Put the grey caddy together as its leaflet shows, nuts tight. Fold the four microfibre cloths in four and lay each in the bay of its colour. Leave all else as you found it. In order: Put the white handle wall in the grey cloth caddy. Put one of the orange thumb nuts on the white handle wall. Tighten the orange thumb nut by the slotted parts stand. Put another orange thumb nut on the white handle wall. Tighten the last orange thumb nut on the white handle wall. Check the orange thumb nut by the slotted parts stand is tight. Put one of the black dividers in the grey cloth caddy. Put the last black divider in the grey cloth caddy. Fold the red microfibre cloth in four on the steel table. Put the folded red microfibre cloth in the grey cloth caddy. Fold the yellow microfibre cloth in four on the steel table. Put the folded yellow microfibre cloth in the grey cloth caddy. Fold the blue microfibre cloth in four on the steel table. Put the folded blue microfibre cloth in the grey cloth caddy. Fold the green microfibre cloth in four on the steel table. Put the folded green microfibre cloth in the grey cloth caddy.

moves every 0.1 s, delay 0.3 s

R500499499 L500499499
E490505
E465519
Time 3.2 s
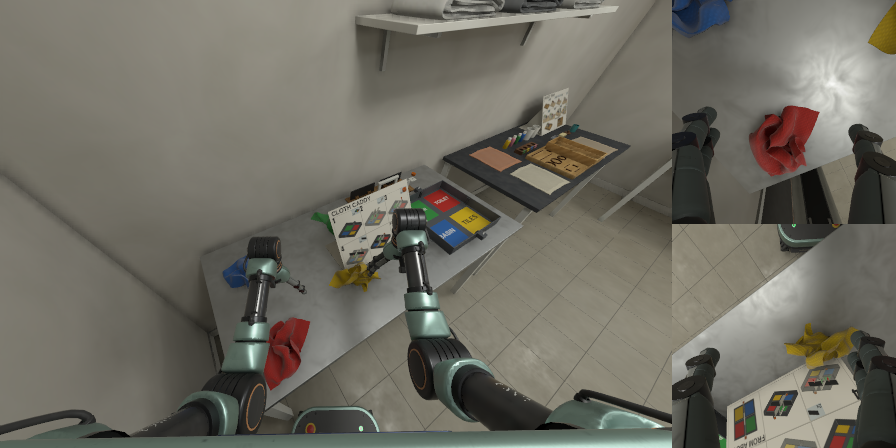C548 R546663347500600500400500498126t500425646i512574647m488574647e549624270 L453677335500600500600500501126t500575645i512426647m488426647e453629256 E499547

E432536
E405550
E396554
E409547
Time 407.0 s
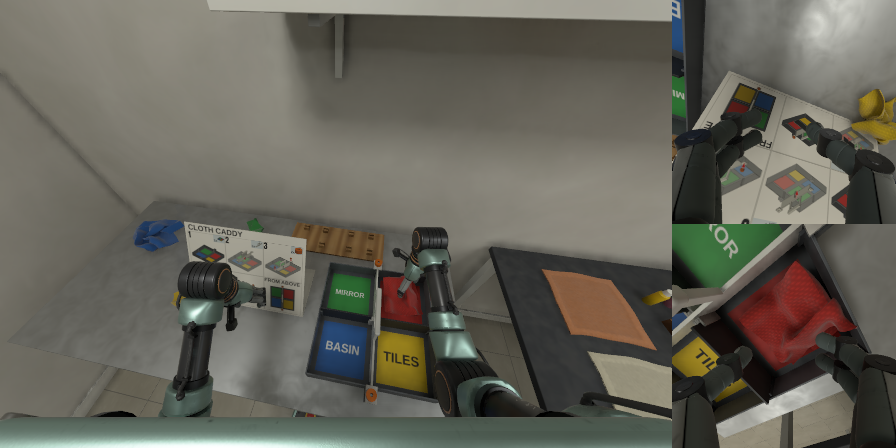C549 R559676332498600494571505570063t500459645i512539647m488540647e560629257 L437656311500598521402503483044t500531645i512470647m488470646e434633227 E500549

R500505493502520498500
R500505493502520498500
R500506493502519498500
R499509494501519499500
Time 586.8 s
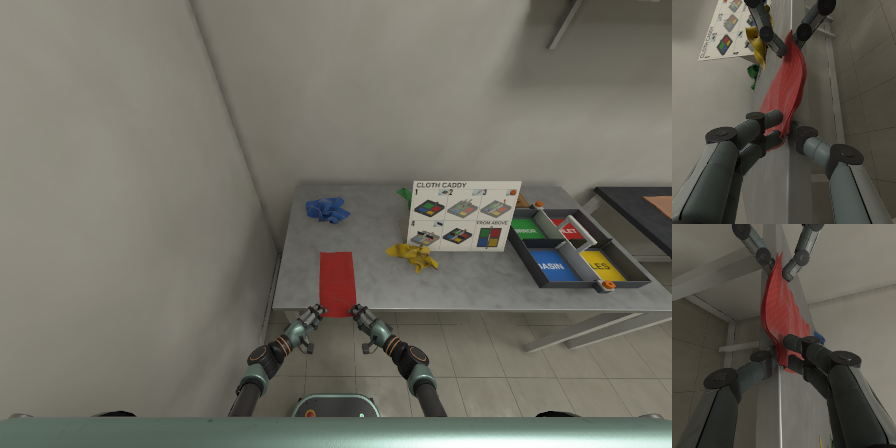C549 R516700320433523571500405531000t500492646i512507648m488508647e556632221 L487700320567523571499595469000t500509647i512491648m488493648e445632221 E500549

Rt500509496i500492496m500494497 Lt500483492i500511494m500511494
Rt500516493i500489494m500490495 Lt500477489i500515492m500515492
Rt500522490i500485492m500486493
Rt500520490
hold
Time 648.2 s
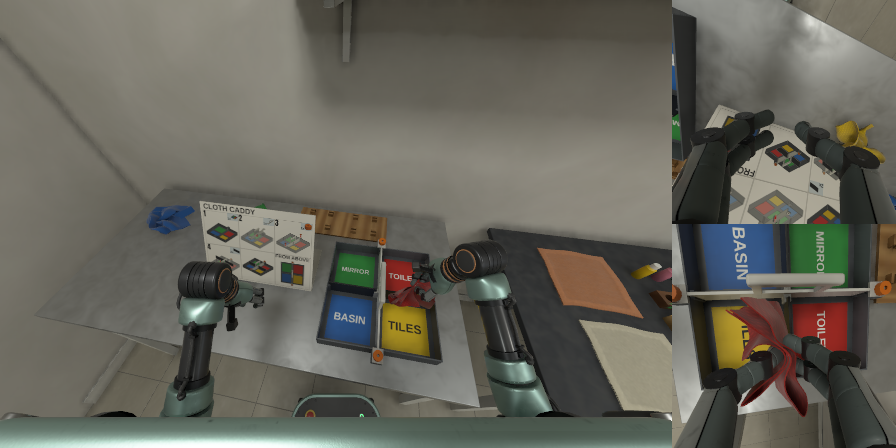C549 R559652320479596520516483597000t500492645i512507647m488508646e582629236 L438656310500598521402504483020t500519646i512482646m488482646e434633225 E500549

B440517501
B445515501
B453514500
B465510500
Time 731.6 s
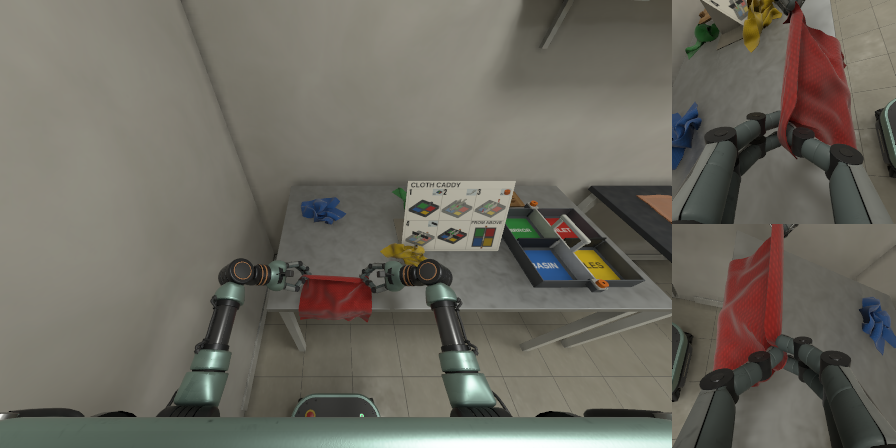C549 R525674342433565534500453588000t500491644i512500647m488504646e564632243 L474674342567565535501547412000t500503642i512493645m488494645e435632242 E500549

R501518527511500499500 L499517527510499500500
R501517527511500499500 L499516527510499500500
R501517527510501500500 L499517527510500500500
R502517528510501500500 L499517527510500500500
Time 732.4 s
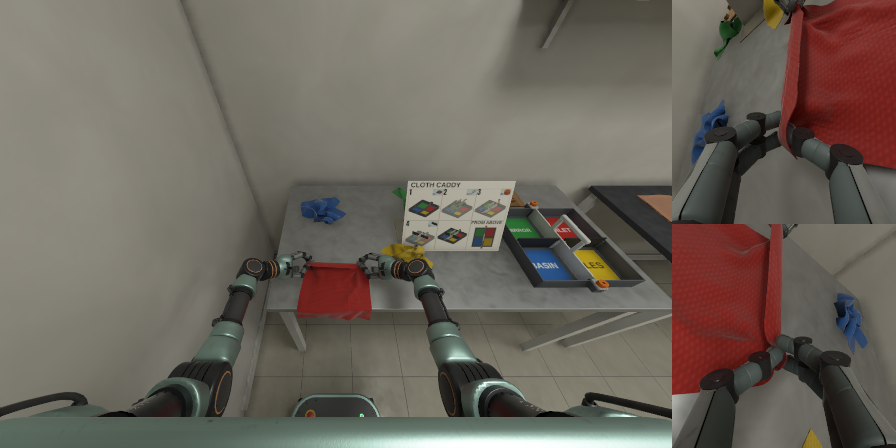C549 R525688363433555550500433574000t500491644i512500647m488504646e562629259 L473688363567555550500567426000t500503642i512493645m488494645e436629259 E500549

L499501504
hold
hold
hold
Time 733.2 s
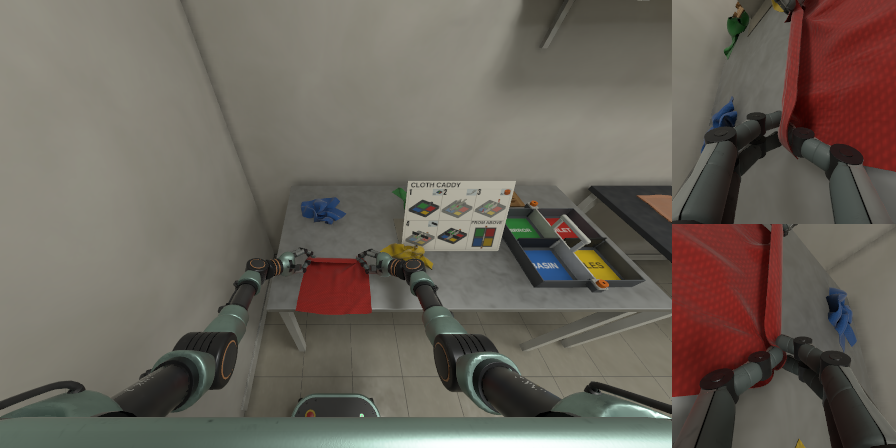C549 R525693371433550555500426567000t500491644i512500647m488504646e562624269 L473693371567550555500574433000t500503642i512493645m488494645e437624269 E500549

R500503498504500500500 L498504495505500500500
R500503496504500499500 L497504492504500500500
R500502493503500499500 L498502489503500500500t500487493
R501501491502500500500 L498500488
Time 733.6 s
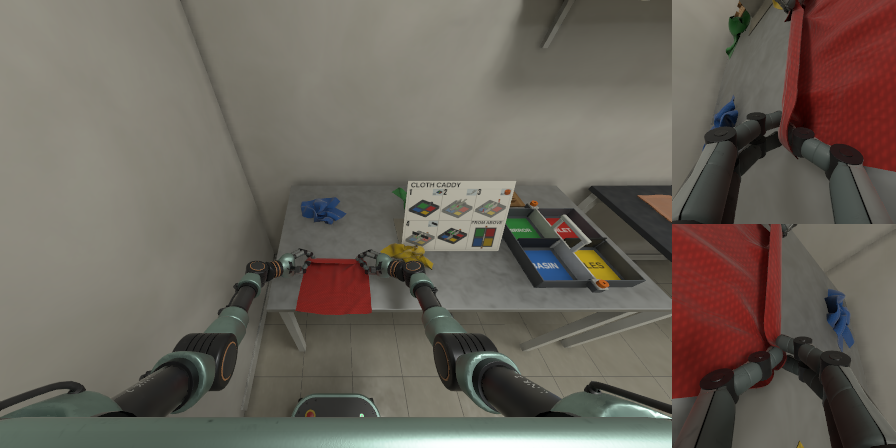C549 R525694370433547557500423564000t500491644i512500647m488504646e562624269 L473694370567547558500577436000t500503642i512493645m488494645e437624268 E500549

R501499492 L498499489
L498498494
R501499498 L499499497
hold
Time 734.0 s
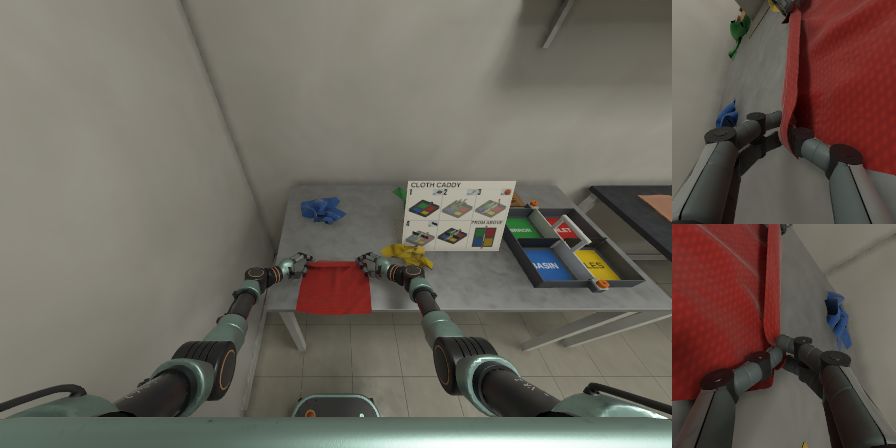C549 R524695368433546558500421562000t500491644i512500647m488504646e562626266 L473695367567545559501579439000t500503642i512493645m488494645e437627264 E500549

hold
hold
R501498499502500499500t500517491i500484491 L498498499501500501500
R501497499t500512494i500491494m500491495 L498498498502500501500t500493497i500507497m500507497
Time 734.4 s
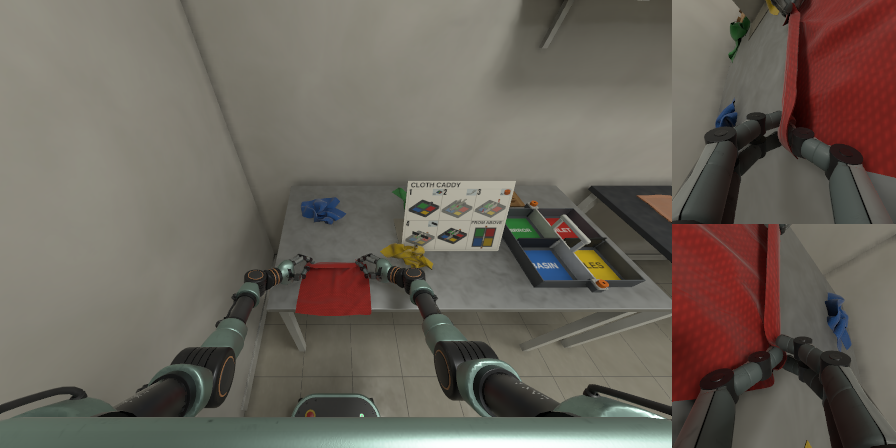C549 R524695367433546558500421562000t500491644i512500647m488504646e562626266 L473695366567545559501579439000t500503642i512493645m488494645e437627263 E500549

R501497498503500500500t500501499i500505498m500503499 L499497498503500500500t500504501i500499500m500499500
R501497498503501500500t500498501i500510500m500507500 L499497498t500511503i500494501m500493501
R501498498503501500500t500491502i500516501m500513501 L499497498502500500500t500515503i500491501m500490502
R500497499t500490502i500515501m500512501 L500497498502500501500t500513503i500490501m500490502
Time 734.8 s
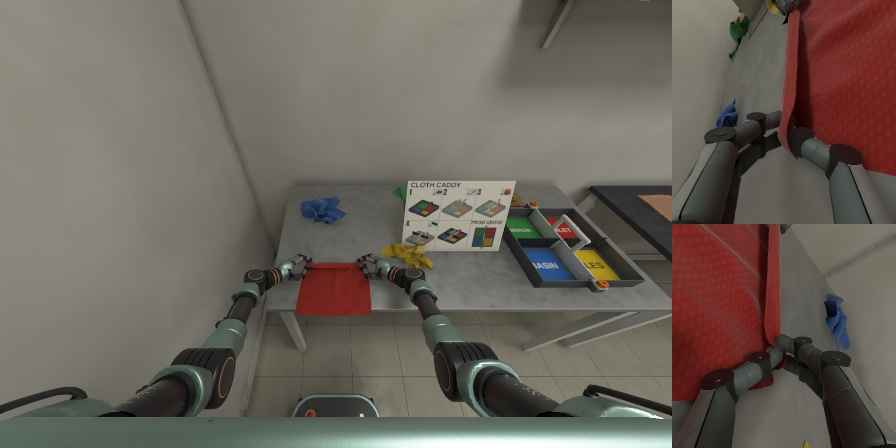C549 R524695367433545559499420560000t500491644i512501646m488504646e562626265 L473695366566545560500580440000t500503642i512493646m488493645e437627262 E500549

R500497499501500500500t500493501i500508501m500507501 Lt500506501i500495501m500495501
Ri500502500m500502500 L500498499501500500500t500501500
R500499499 L500499499i500501500
Rt500501500
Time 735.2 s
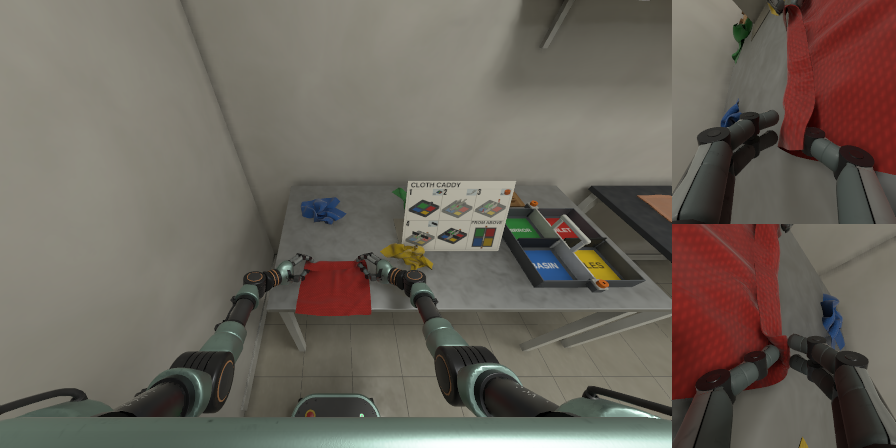C549 R525694367433543561500418557016t500483646i512516647m488516647e562627264 L472694365566544561500582442016t500518646i512484647m488484647e437628261 E500549

Rt500499500i500501500m500501500 Lt500501500i500499500m500499500
R504498496498500500500 L495498497498501500500t500502500
R511497493495500500500t500498500 L489497493495501500500
R515494492493500500500m500501500 L485493491492500500500m500499500
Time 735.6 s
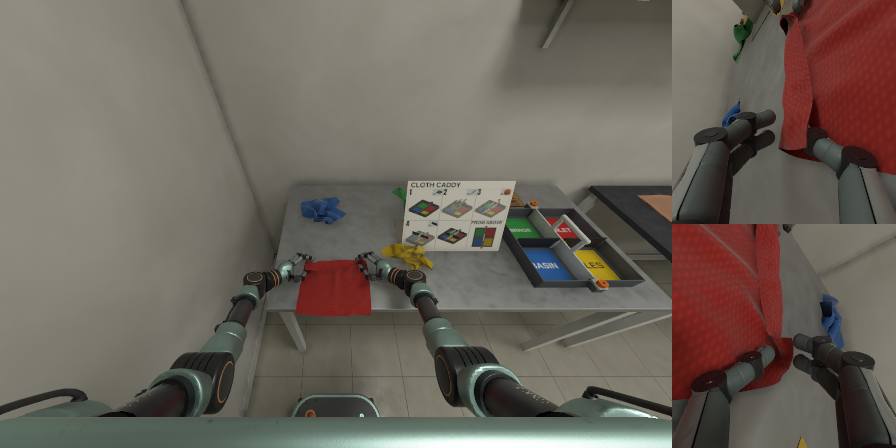C549 R525694367433543561500418557017t500482646i512517647m488517647e562627264 L472694365566543561500582443017t500517645i512484647m488483647e437628261 E500549

R515489492491500500500 L486489492490499500500
R511484494489501499500 L489484495489499500500
R507482497488501499500 L493482497489499501500
R504482500490501499500 L496482499490499501500
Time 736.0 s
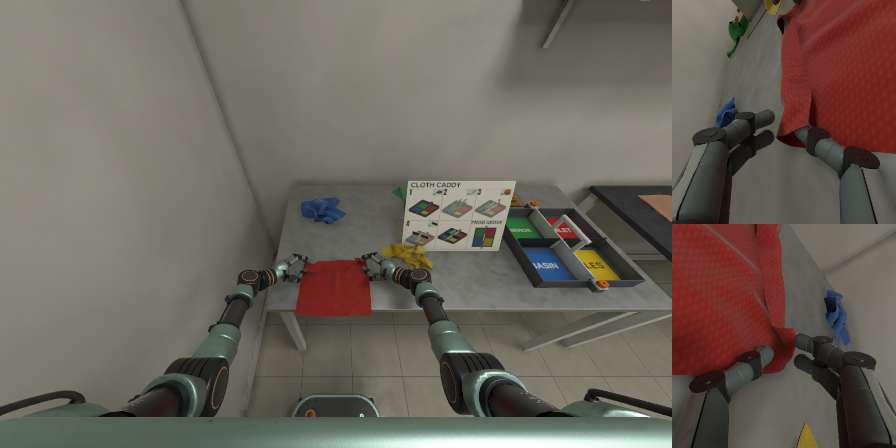C549 R530692364433548557500424565020t500481646i512518647m488518647e565628260 L467692363566549557500576435020t500519645i512483647m488482647e433629258 E500549

R503485500492501499500 L497485500492499501500
R502491499495501499500 L498491500495499501500
hold
hold
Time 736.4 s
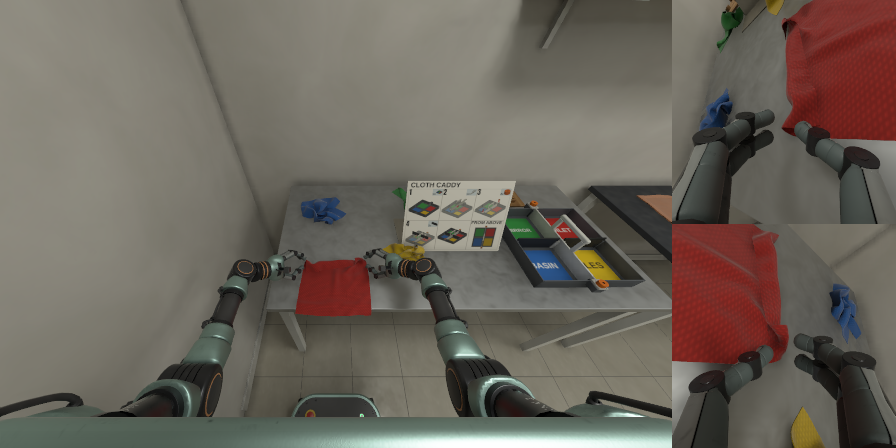C549 R532686364435557550500434575020t500480646i512518647m488518647e566629258 L465686362565558550500566425020t500519645i512483647m488482647e432629256 E500549

hold
R498502484494501499500t500495500i500506500m500505500 L501501485494500501500t500505500i500494500m500494500
R496505469488501498500m500506500 L502504471489499502500t500506500
R494506461486501497500t500495500 L502506462486498502500
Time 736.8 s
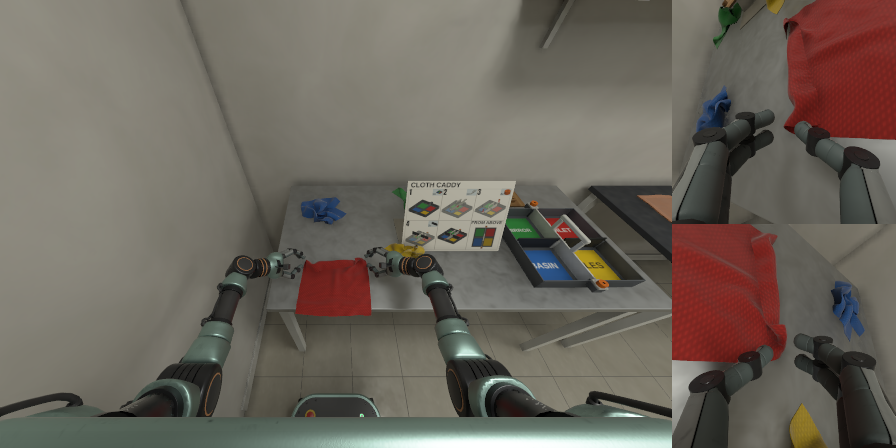C549 R532685364436559549500435576020t500480646i512518647m488518647e566629258 L465685362564559549500564423020t500519645i512483647m488482647e432629256 E500549

R494505460486502497500 L503507462485498502500
R494506461485502497500 L503507464485499503500
R495507466486501498500 L502507468486499503500
R497504479491500499500 L501504479491499501500
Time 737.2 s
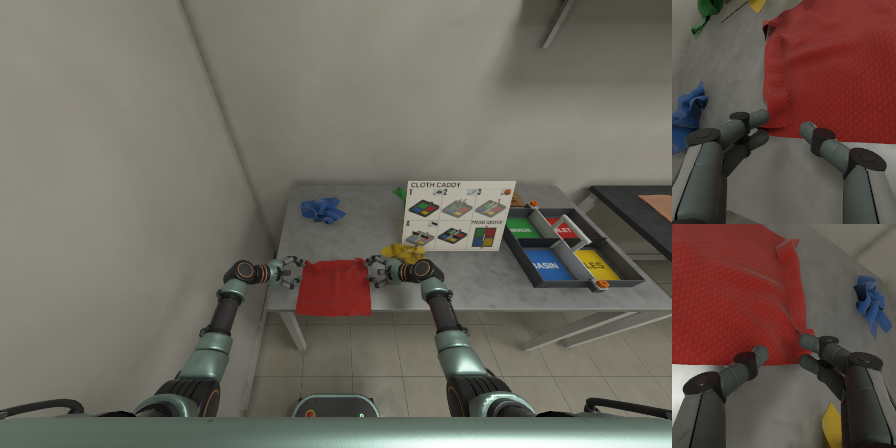C549 R530688350439569539499450587031t500475646i512523647m488523647e565631249 L466688349561569539500550413031t500525645i512477647m488476647e432631248 E500549

R499502491
R500499498499500500500
hold
L500499499
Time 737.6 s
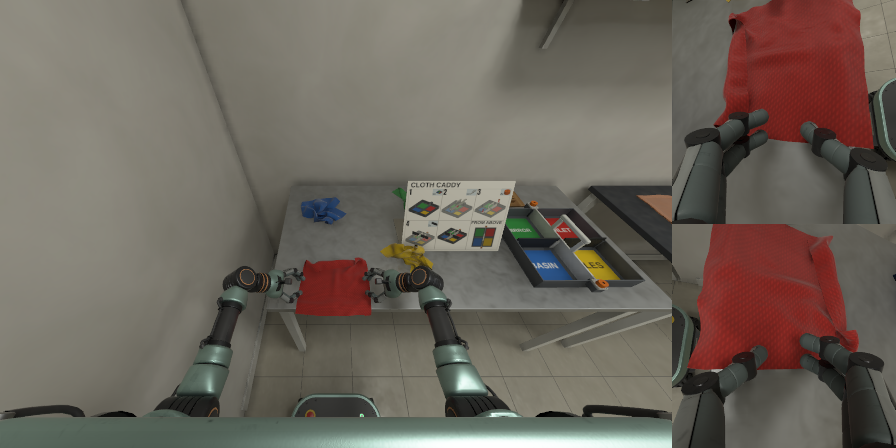C549 R529690340441575530500462593032t500475646i512524647m488524647e563632244 L466690340559574531501538407032t500525645i512477647m488476647e433632244 E500549

R500500499 L500500499
R499503499 L501504499
R499507500 L502508499500500501500
R498510500 L502510499
R498510500 L502510499
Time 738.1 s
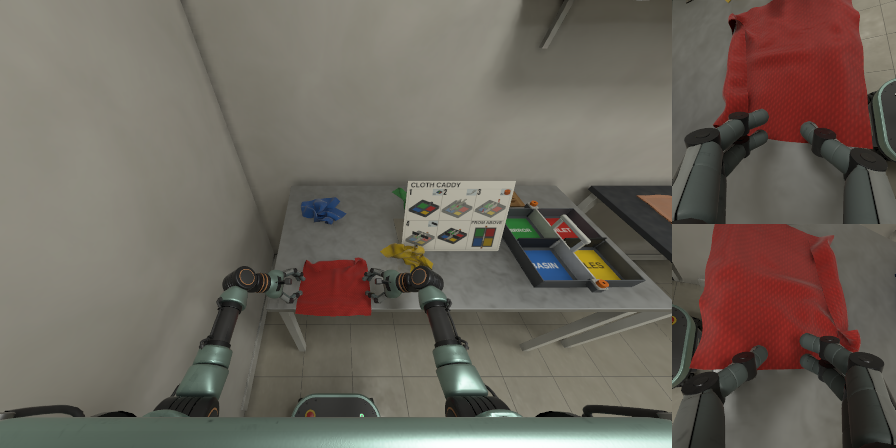C549 R529691340441575530500463593032t500475646i512524647m488524647e563632244 L466691340559574531500538407032t500525645i512477647m488476647e433632244 E500549

R498510499 L502510499
R499509499 L502509500
R499506499 L501505499
hold
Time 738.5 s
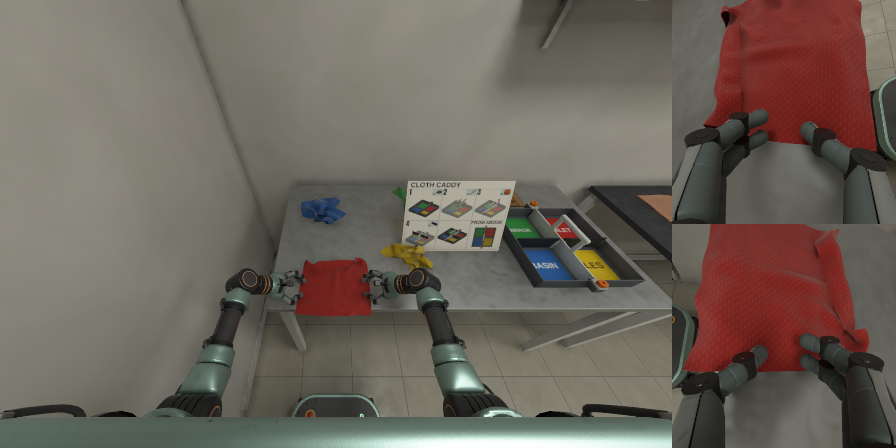C549 R528694340441575530500463593032t500475646i512524647m488524647e562632245 L467694340559575530500537407032t500525645i512477647m488476647e434632244 E500549

hold
hold
R500502498 L500502497t500503501
R500502497501500499500t500498501 L500502495500500501500
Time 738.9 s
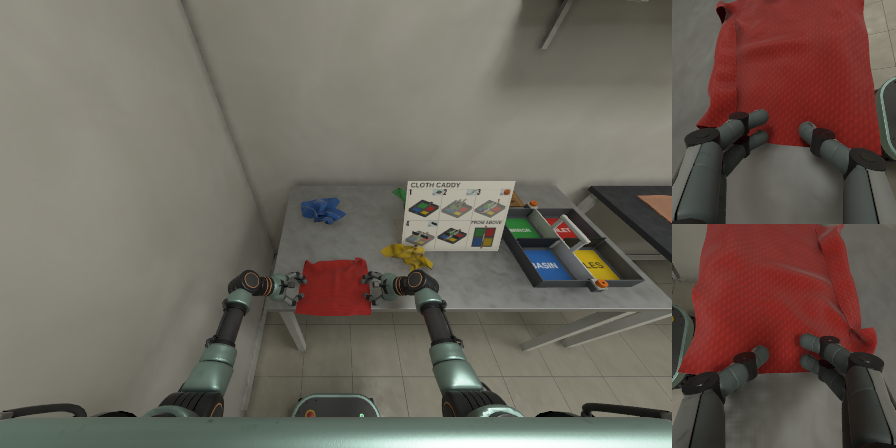C549 R528697341441575530500463593030t500476645i512524647m488524647e562632247 L467697340559575531500538407030t500523645i512477647m488476647e435632246 E500549

R500502496t500497501 L500502493
R500502495t500496501 L500502492t500505502
R501503495500501499500t500495501 L500502492t500506502
R501503495t500494501 L500502492t500507502
Rt500493502
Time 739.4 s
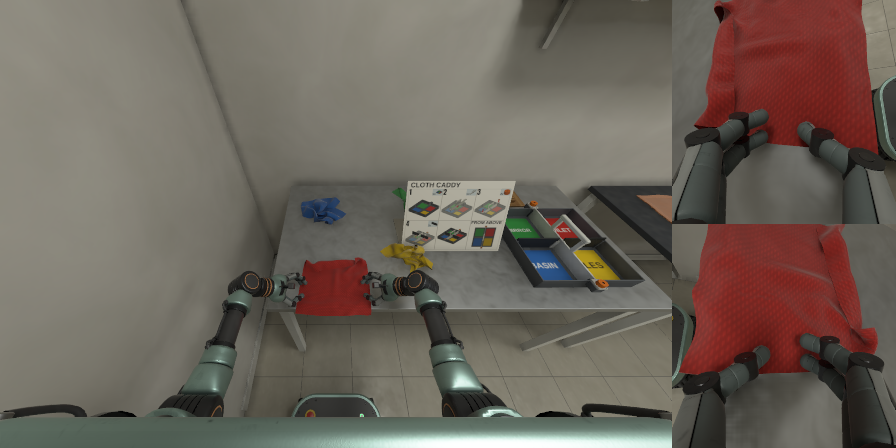C549 R528697340441575530499462593029t500478645i512524647m488524647e562632246 L467697339558575531500538407029t500522644i512477647m488476647e435632244 E500549

R500502496t500492502 Lt500508502
R500502497t500491502 L500503497
Rt500490502 Lt500509502
Lt500510502
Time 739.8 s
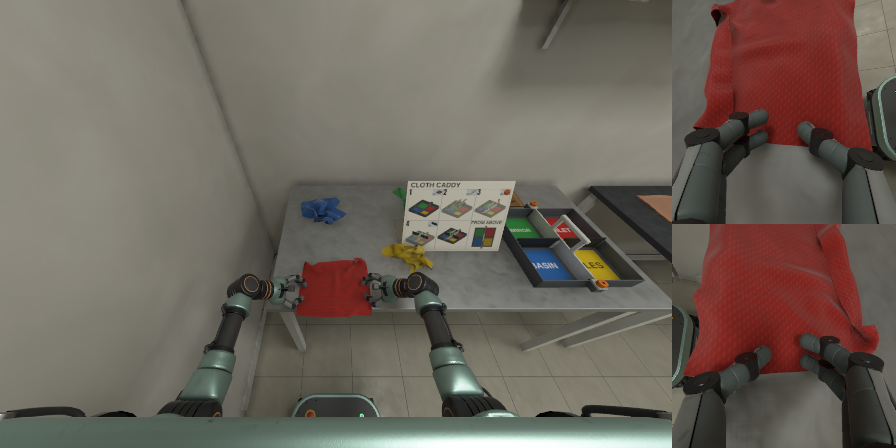C549 R528697339442575531500462592028t500479644i512524647m488524647e562632244 L467697337558575531500538407028t500522645i512477647m488476647e435632243 E500549

R501497496t500484502i500505500m500505500 L499497496t500516502i500494500m500495500
R504487493500499500500t500483502 L497487493t500517502
R507482487504499500500t500485502 L492482488504501500500t500515501
R511486479511499501500t500497500 L487487481511501499500t500503500
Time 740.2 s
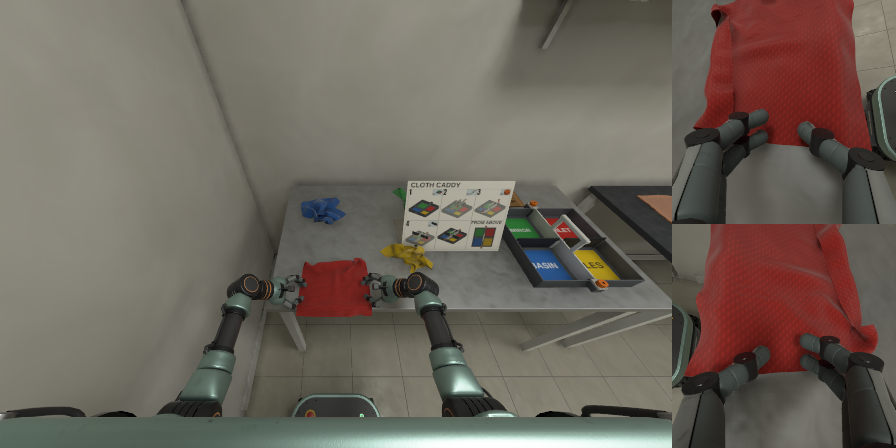C549 R528696339442575531500462592033t500475645i512524647m488525647e562632244 L467696337558575531500538407033t500525645i512476647m488475647e435632242 E500549

R514495472517499502500t500506499 L484496474516502498500t500494499
R515500469519498502500t500508499 L483499471518502498500t500492499
R515501470519498502500 L483500472519502498500
R515501472518498502500t500503500 L484501473519502498500
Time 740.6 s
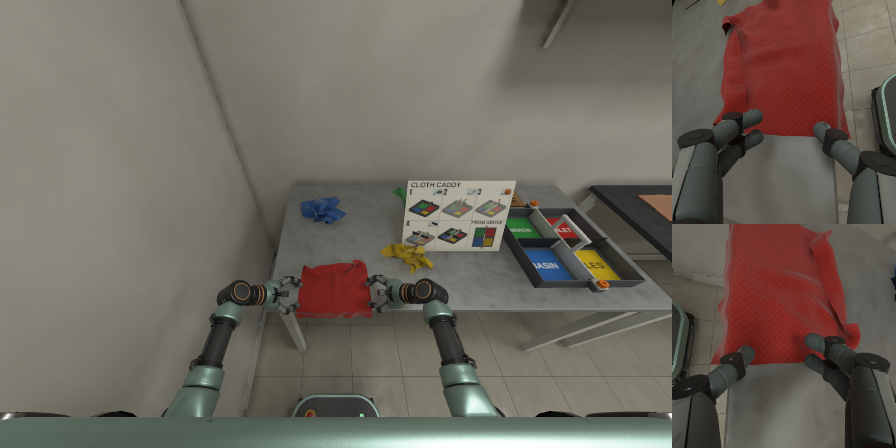C549 R532691332441570539499451587048t500463646i512529647m488529647e566633231 L463692330560570539499549413048t500537646i512471647m488471647e429632230 E500549

R513503473518498502500 L485503475519502498500
R511506474519498502500 L487505476519501498500t500499500
R507510477519498502500 L491510478518501498500
R503514481518498502500 L497515481518502498500
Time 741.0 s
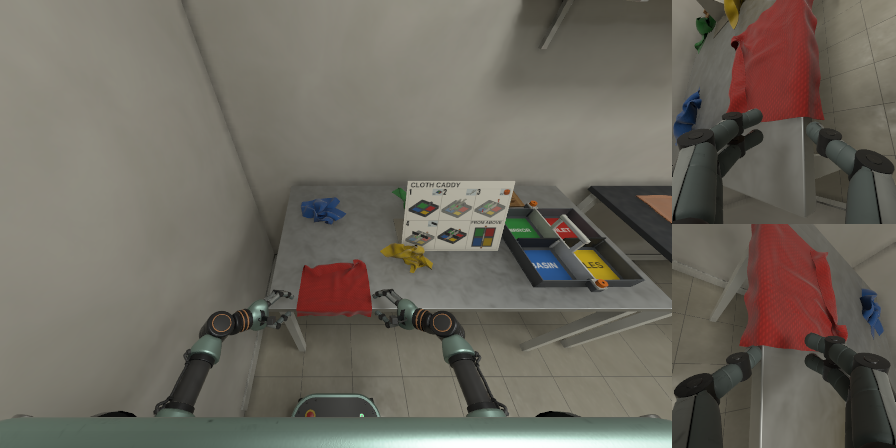C549 R538692321437556554498430571042t500469646i512529647m488529647e574630215 L456692320563557554498570429043t500531646i512471647m488471647e421629215 E500549

R500518483518498502500 L501518484519502498500
R499519485518498502500 L502519485519502498500
R499517487517498502500 L501517487517501499500
R499513490515499501500 L501513489514501499500
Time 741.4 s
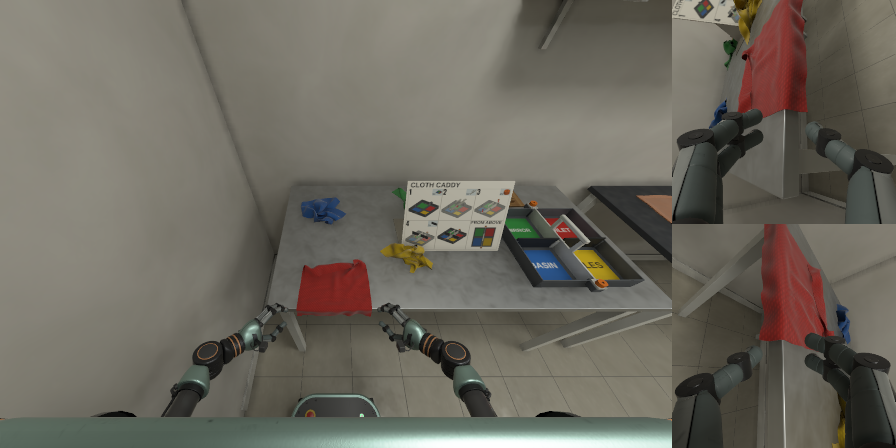C549 R540697313434539565499414551042t500470646i512529647m488529647e575628211 L454697313565539565499586449042t500530646i512471647m488471647e421627211 E500549

R499509492511499500500 L501509492510501500500
L500504497505501500500
R500501499501500500500 L500501499502500500500
hold
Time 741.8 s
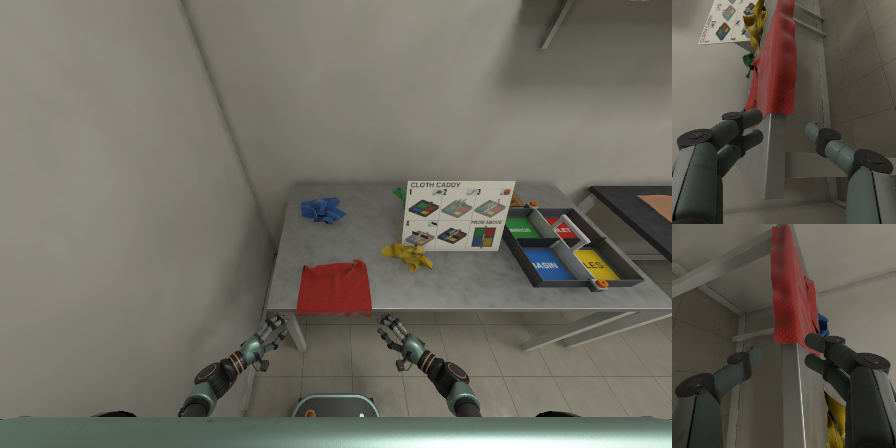C549 R539703308433524570500405532042t500470646i512529647m488529647e572630214 L455703308567525570500594467042t500530646i512471647m488471647e424629214 E500549

hold
hold
hold
hold
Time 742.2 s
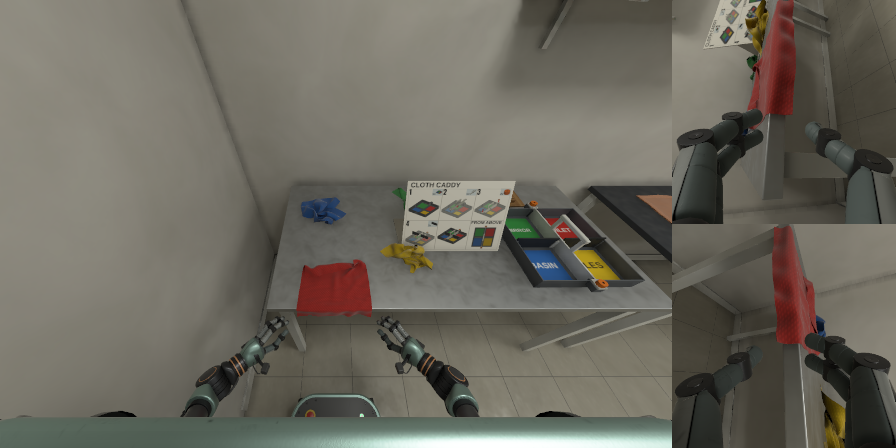C549 R539703308433524570500405532042t500470646i512529647m488529647e572630215 L455703308567524571500595468042t500530646i512471647m488471647e424629215 E500549

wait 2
R496502508 L505502507
R492505515 L509505514
R490507520501500500500 L512506520
R491507520 L512507520
R490505520 L513506519
R488504518 L514504517
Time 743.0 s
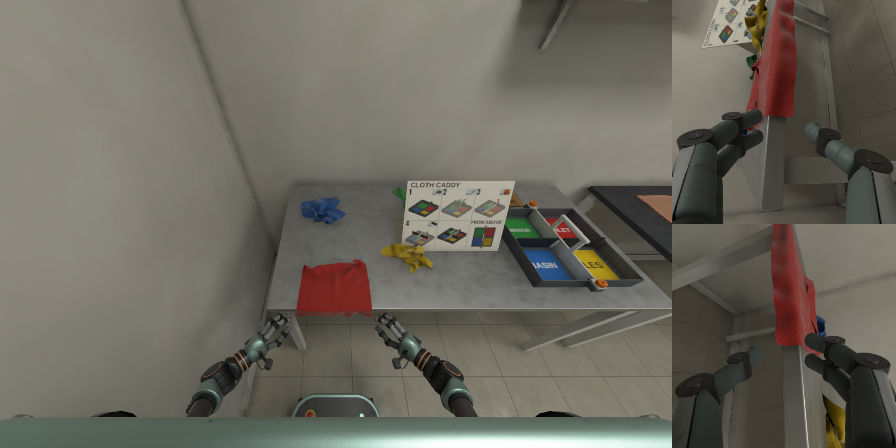C549 R537705313433523570500405531042t500470646i512529647m488529647e570631221 L457705313567523571500595469042t500530646i512471647m488471647e426631220 E500549

R487502517 L515502517501500500500
R487500515 L514500516
R489498509 L511498511500500500500
R493497503 L506497503
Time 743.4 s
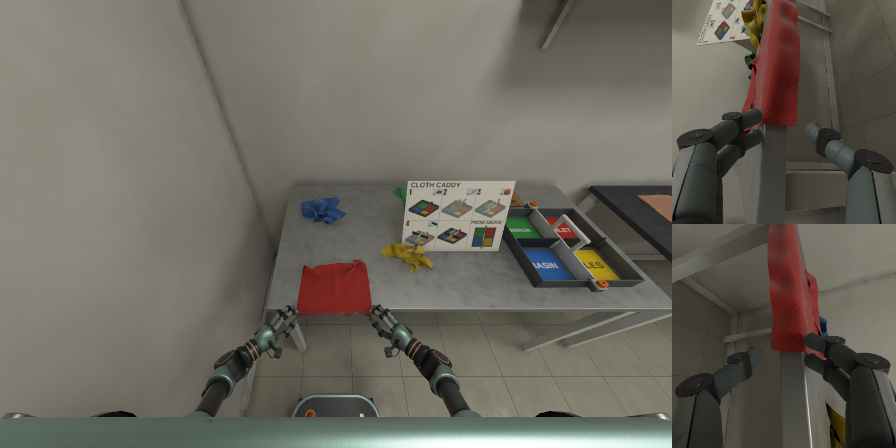C549 R533707320433523570500405531042t500470646i512529647m488529647e568632227 L462707319567523571500595469042t500530646i512471647m488471647e429632226 E500549

R497492496 L503492496
R499487493 L501487493
R500485494 L500485495
R501486497 L500486497
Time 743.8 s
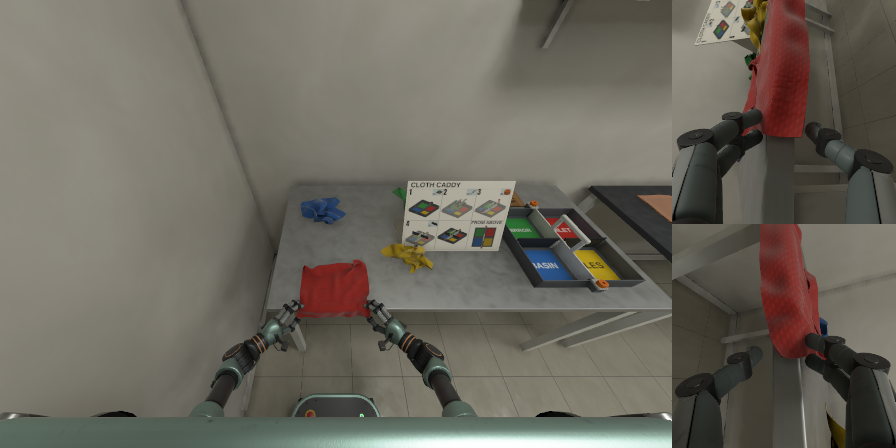C549 R529706323433523570500405531042t500470646i512529647m488529647e565633229 L466706322567523571500595469042t500530646i512471647m488471647e432633228 E500549

R501487498 L500487498
R500488498 L500488498
R500493498 L500492498
hold
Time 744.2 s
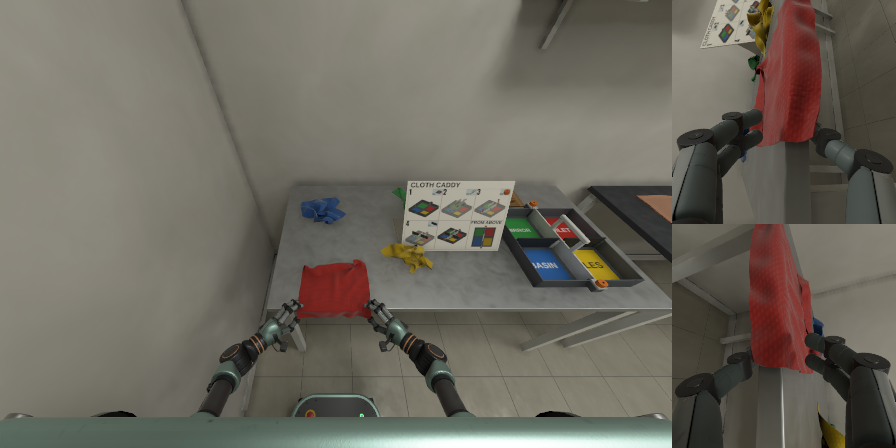C549 R529700322433523570500405531042t500470646i512529647m488529647e565632223 L466700322567523571500595469042t500530646i512471647m488471647e432632223 E500549

hold
hold
hold
hold
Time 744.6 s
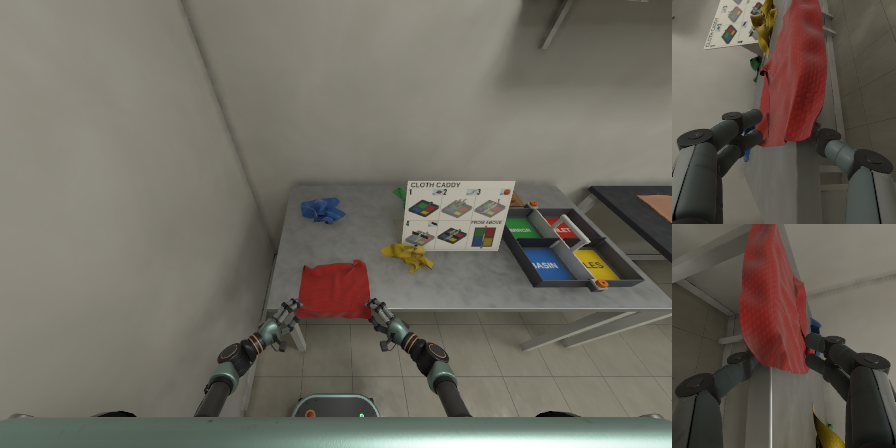C549 R529698321433523570500405531042t500470646i512529647m488529647e566632221 L466698321567523571500595469042t500530646i512471647m488471647e431632221 E500549

R500499498t500503499i500497499m500498499 L500500498t500499500i500502500m500502500
R500500497t500509498i500493499m500494499 Lt500494499i500506499m500505499
R500501497t500502500i500498500m500499500 L500501497t500497500i500504500m500504500
R500501497t500507499i500495499m500495499 L500501497t500497499i500503499m500503499
R500500498t500501501i500497500m500498500 L500501497t500491498i500508498m500508498
R500500497t500504500i500495500m500496500 L500500497t500496500i500505500m500505500
